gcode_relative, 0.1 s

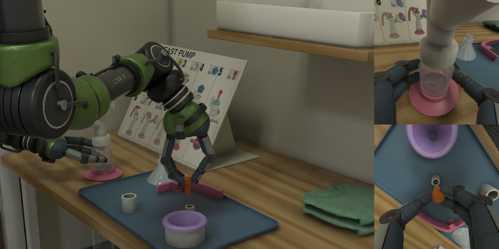R 459 -205 897, 0 0 -100, -57 82 -1, 12, tips 0 -15 145, 12 14 146, -12 14 146. L 541 136 854, 76 -57 -31, -60 -80 -1, 44, tips 0 30 144, 12 -31 146, -12 -31 146. Base. Camera -460 -938 1334, 75 60 -27, 62 -79 -2

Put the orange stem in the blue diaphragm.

T1 G91 G1 X7.2 Y22.8 Z12.2 A0.1 B0.0 C4.8 S0.0
T2 G91 G1 X0.0 Y0.0 Z0.0 A0.0 B0.0 C0.0 S28.8
